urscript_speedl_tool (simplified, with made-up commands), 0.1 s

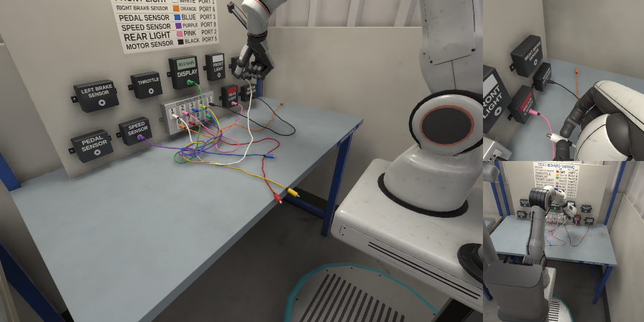R -3 211 973, -49 86 14, 62 23 75, 0, tips 25 52 154, 26 78 156, 9 64 89, -14 61 79, -31 59 72. Base. Camera 422, -1 52 86, 100 2 0

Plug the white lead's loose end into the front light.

speedl(in_tool([0.169, 0.032, 0.103, 0.00, 0.00, 0.00]), a=5)
rq_move(255)
set_thumb([0.000, 0.000, 0.000])
set_index([0.000, 0.000, 0.000])
set_middle([0.000, 0.000, 0.000])
set_ring([0.000, 0.000, 0.000])
set_little([0.000, 0.000, 0.000])
set_base([0.000, 0.000, 0.00])
